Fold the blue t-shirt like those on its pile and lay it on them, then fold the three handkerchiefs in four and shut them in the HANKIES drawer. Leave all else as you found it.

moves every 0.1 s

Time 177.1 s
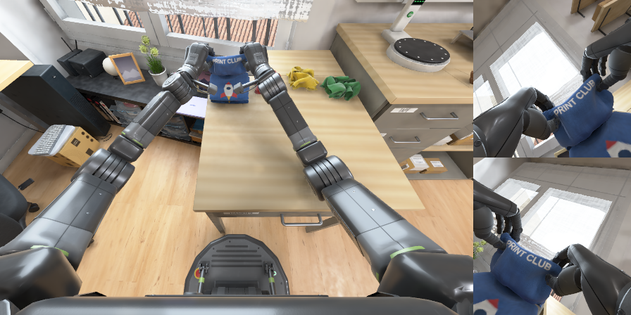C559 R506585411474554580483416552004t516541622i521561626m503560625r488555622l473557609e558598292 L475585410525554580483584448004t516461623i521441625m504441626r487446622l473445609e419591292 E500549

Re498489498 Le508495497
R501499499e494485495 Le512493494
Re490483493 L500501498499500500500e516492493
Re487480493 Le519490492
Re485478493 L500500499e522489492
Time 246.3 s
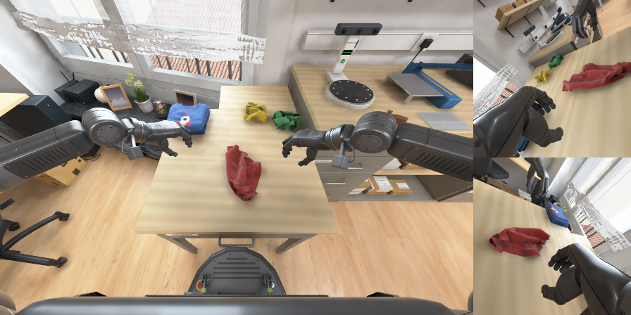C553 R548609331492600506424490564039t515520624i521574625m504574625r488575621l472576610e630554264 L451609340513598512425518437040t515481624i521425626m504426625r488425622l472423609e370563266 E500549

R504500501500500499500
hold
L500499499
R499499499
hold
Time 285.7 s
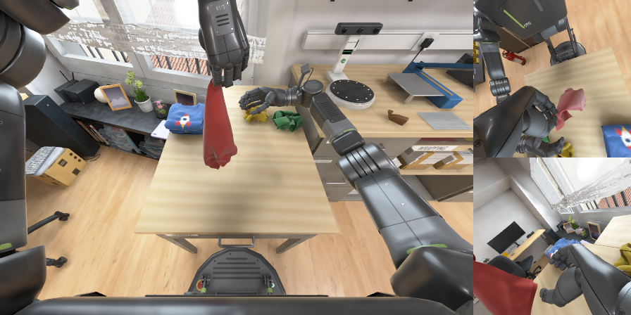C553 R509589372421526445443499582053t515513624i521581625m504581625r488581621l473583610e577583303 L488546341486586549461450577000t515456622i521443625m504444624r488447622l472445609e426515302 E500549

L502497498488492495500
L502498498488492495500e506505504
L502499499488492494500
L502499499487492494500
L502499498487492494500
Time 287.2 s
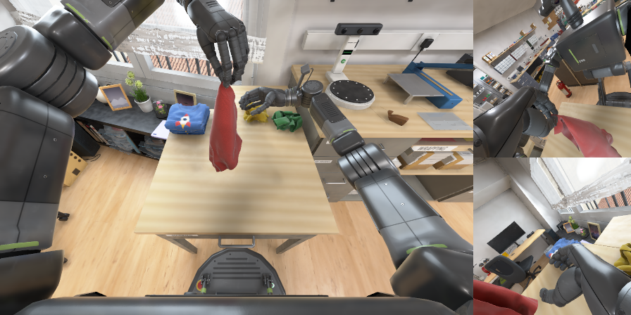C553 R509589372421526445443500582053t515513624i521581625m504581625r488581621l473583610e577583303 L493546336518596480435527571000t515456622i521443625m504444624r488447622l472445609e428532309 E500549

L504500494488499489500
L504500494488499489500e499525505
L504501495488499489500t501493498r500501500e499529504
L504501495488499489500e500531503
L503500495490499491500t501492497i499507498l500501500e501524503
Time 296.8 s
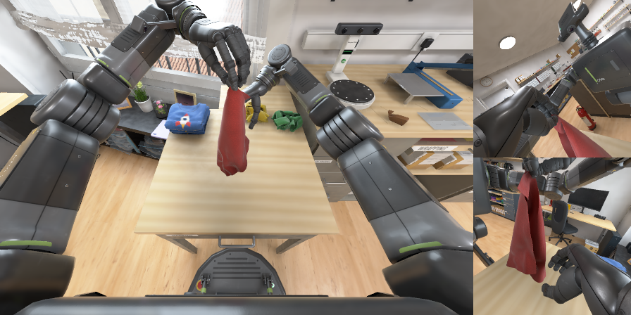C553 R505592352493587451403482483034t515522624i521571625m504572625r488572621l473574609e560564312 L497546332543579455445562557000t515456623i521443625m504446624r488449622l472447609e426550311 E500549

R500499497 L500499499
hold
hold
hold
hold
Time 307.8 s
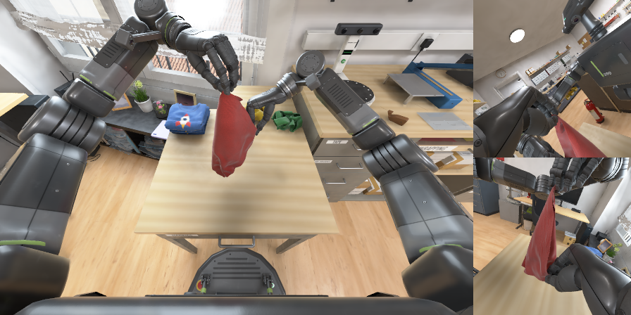C553 R513590344480591464402483513000t515540625i520551626m504548625r487547622l472548609e590575301 L492550334549579463436562546000t515456623i521443625m504446624r488449622l472447609e415557307 E500549

R507495499505513500500 L491504502501493500500e488510494
R508494498505515499500 L491504502501491500500e488513494
R508492498506516498500 L490504502500490500500
R508490497506516497500 L489504502500489501500
R508488497506516496500e521489489 L488504503501489501500
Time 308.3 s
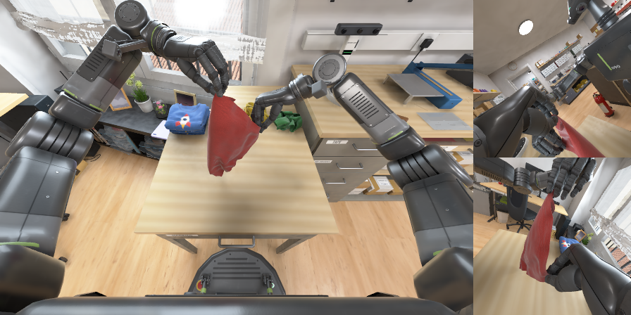C553 R517588344474595480409483537000t515540625i520551626m505548625r487547622l472548609e601575295 L487553336554579472429561535000t515456623i521443625m504446624r488449622l472447609e406562303 E500549

R507486497506516496500e519487490 L488504503501489501500
R507485498506516497500e516487491 L489504503500489501500
R507484498506516497500 L489504503500489501500
R506483497506516496500 L490504503500489500500
R504483497506516496500 L490503503501489500500
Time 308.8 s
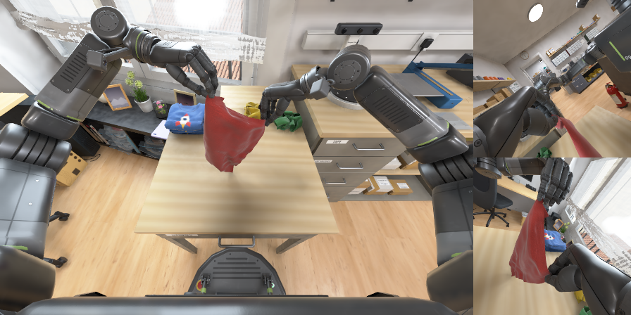C553 R521580344477597497422484560000t515540625i520551626m505548625r487547622l472548609e610567290 L482555338557580484422560520000t515456623i521443625m504446624r488449622l472447609e397564297 E500549

R502483498506516496500 L491503503501489501500
R501483497505515496500 L492502502500490502500
R500483497504515495500 L493502502500491502500
R499483498503515495500 L494502502500491502500
R499482498503515495500 L494502502501491502500
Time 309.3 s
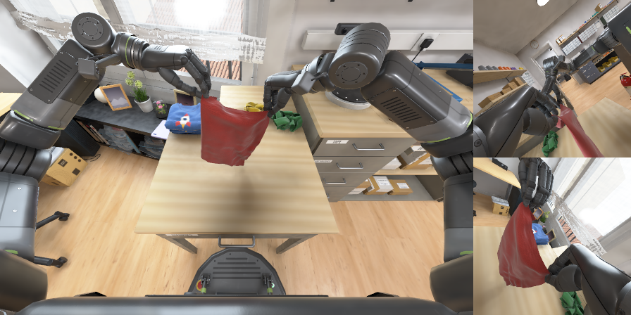C553 R522572344486598511441483579000t515541625i520552626m505547625r487547622l472548609e610561292 L478557341557582495418557506000t515456623i521443625m504446624r488449622l472447609e390564292 E500549

R499481497503514495500 L495501502500491502500e489495491
R500480496503515495500 L495501502500491502500e489495490
R500481496503515494500 L496501502500491502500e490495491
R499481497503514494500 L496501501501491502500
R499484497503512495500 L497500501500492501500
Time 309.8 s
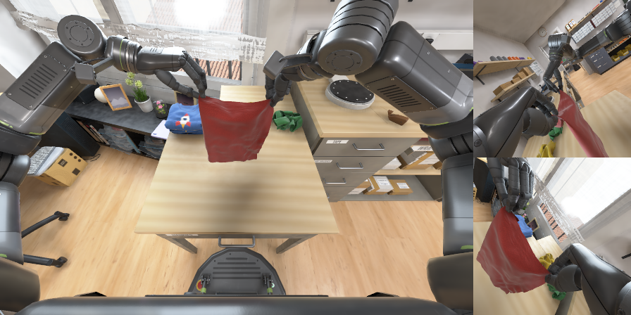C553 R522562343500598518462483591000t515541625i520552626m505547625r487547622l472548609e603551298 L475559343554584505416554492000t515456623i521443625m504446624r488449622l472447609e384562287 E500549

R500487497502509497500 L498499500500495501500
R500493498501505498500 L500499500500497501500
hold
hold
hold
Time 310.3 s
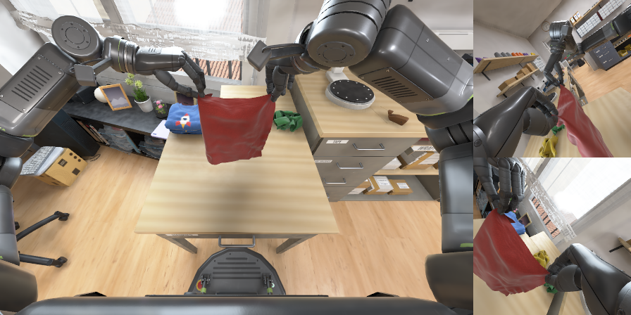C553 R522559343505598520469482594000t515541625i520552626m505547625r487547622l472548609e600547300 L474559343553585507416553488000t515456623i521443625m504446624r488449622l472447609e383561285 E500549

hold
hold
L501499498
L502499498
hold
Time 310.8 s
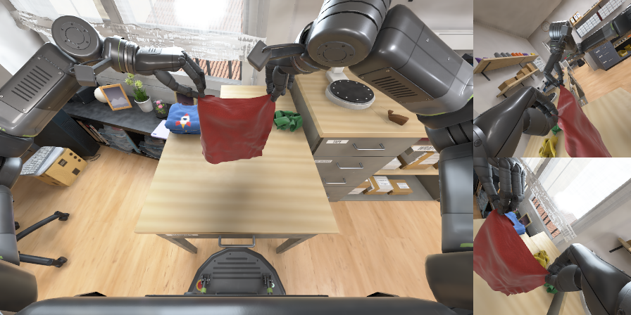C553 R522559343505598520469482594000t515541625i520552626m505547625r487547622l472548609e600547300 L475559343553585507416553488000t515456623i521443625m504446624r488449622l472447609e383561285 E500549

hold
hold
hold
hold
hold
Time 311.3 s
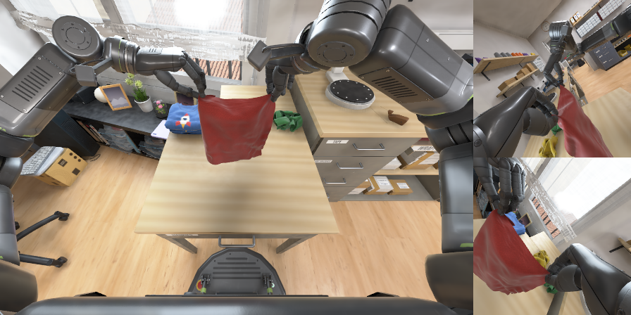C553 R522559343505598520469482594000t515541625i520552626m505547625r487547622l472548609e600547300 L475559343553585507416553488000t515456623i521443625m504446624r488449622l472447609e383561285 E500549

hold
hold
hold
hold
hold
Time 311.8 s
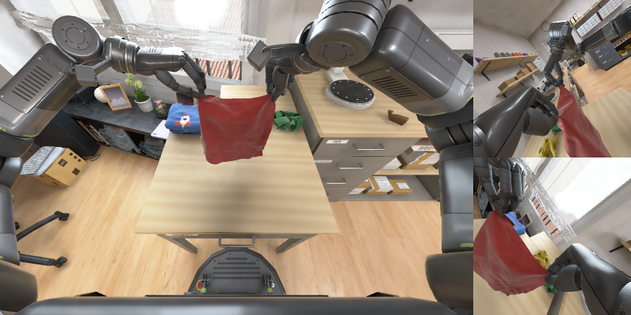C553 R522559343505598520469482594000t515541625i520552626m505547625r487547622l472548609e600547300 L475559343553585507416553488000t515456623i521443625m504446624r488449622l472447609e383561285 E500549

hold
hold
hold
hold
hold
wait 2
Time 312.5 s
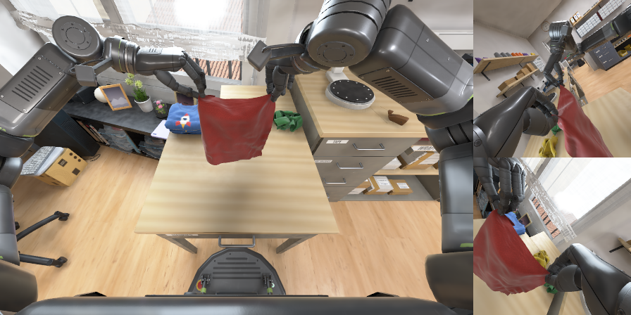C553 R522559343505598520469482594000t515541625i520552626m505547625r487547622l472548609e600547300 L475559343553585507416553488000t515456623i521443625m504446624r488449622l472447609e383561285 E500549

B499501500
B493507500
B484517500
R498497496 B475527501
B467535501
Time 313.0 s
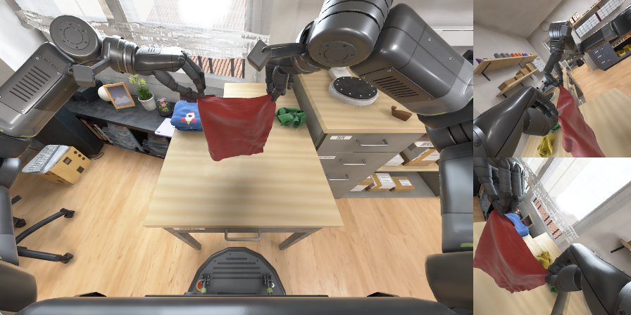C553 R522559342504598520469482594000t515541625i520552626m505547625r487547622l472548609e600547300 L474558342552585507416553488000t515456623i521443625m504446624r488449622l472447609e383561286 E500549

B460541502
B457545501
B456546502
B457545501
B461541501
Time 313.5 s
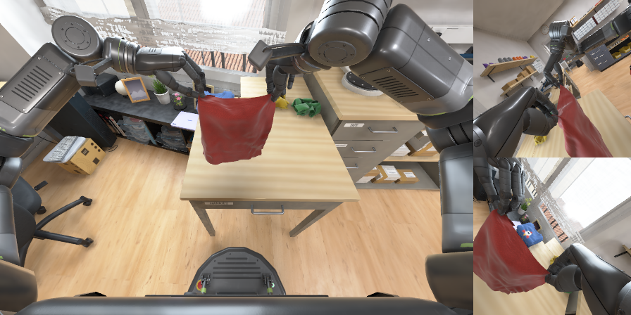C553 R523558343505598520469482593000t515541625i520552626m505547625r487547622l472548609e603547302 L475558343553585508416553488000t515456623i521443625m504446624r488449622l472447609e386561288 E500549

B466536501
B472529501
B481520501
B491510500
hold
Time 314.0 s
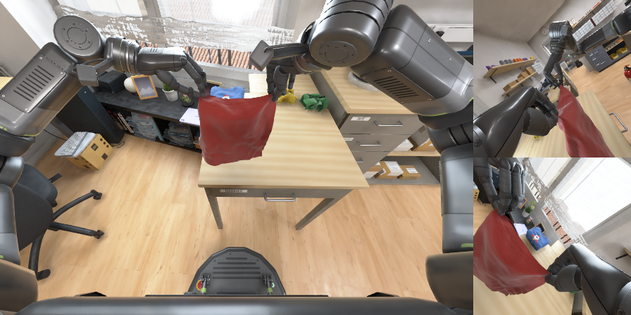C553 R523558343505598520469482593000t515541625i520552626m505547625r487547622l472548609e602548301 L476558343553585508416553488000t515456623i521443625m504446624r488449622l472447609e385561287 E500549

hold
hold
hold
hold
hold
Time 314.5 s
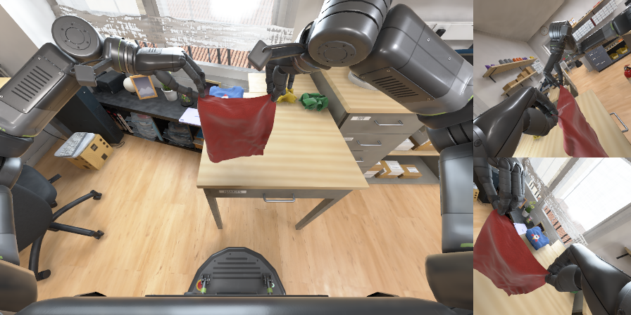C553 R522559343505598520469482594000t515541625i520552626m505547625r487547622l472548609e600547300 L475559343553585507416553488000t515456623i521443625m504446624r488449622l472447609e383561286 E500549

hold
hold
hold
hold
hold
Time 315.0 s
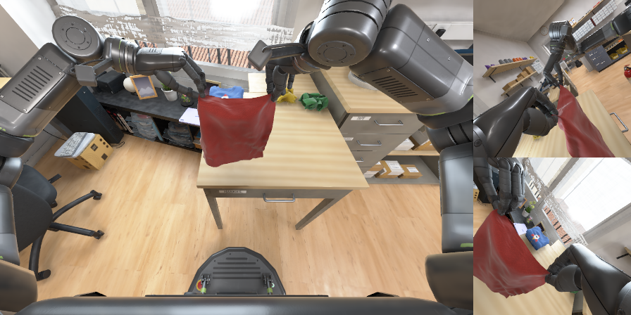C553 R522559343505598520469482594000t515541625i520552626m505547625r487547622l472548609e600547300 L475559343553585507416553488000t515456623i521443625m504446624r488449622l472447609e383561285 E500549

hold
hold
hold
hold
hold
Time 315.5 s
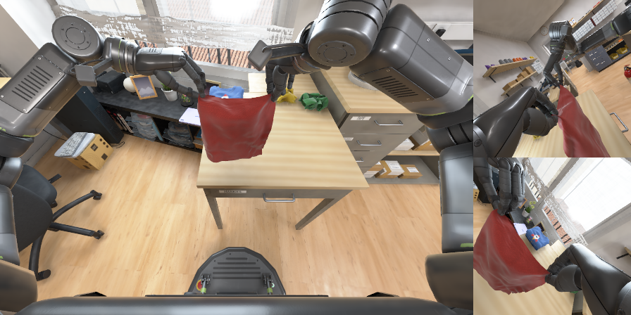C553 R522559343505598520469482594000t515541625i520552626m505547625r487547622l472548609e600547300 L475559343553585507416553488000t515456623i521443625m504446624r488449622l472447609e383561285 E500549

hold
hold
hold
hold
R499500507 L499500507500496500500
